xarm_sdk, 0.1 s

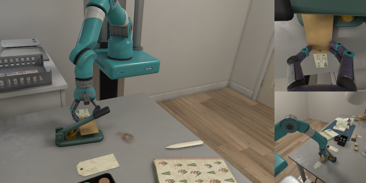R 417 -305 38, 7 -1 -100, -17 -99 0, 42, tips 0 -28 122, 10 29 123, -10 29 123. Camera 1110 -512 506, -77 47 -44, 49 87 7
arm.set_servo_cartesian([416.8, -304.6, 38.5, 180.0, -3.8, -9.8])
arm.set_gripper_position(339)
arm.move_thumb(0.0, -27.8, 122.2)
arm.move_index(9.7, 28.8, 123.4)
arm.move_middle(-9.7, 29.0, 123.4)

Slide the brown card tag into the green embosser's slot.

arm.set_servo_cartesian([417.7, -325.0, 32.5, 179.9, -3.8, -12.6])
arm.set_gripper_position(219)
arm.move_thumb(0.0, -17.4, 119.7)
arm.move_index(9.7, 20.3, 121.3)
arm.move_middle(-9.7, 20.5, 121.3)
